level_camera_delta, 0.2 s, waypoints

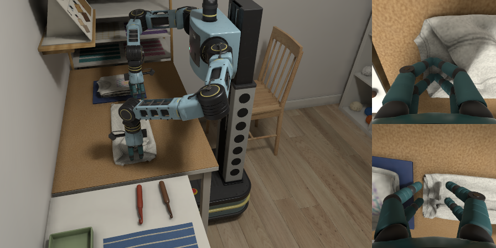R -237 801 1292, -2 100 -1, 35 0 -94, 43, tips 19 -30 131, 19 30 131, -19 29 131, -19 -30 131. L -197 843 909, -1 100 0, -22 0 98, 0, tips 18 3 131, 19 -6 132, -19 -3 132, -19 6 132. Base. Camera 1640, 0 60 80, 100 0 0

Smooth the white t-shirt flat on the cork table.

R500500499500500500499t500500500i500500500m500500500r500499500 L502504496500500500500t500473482i500540469m500538470r500461470 B500500500
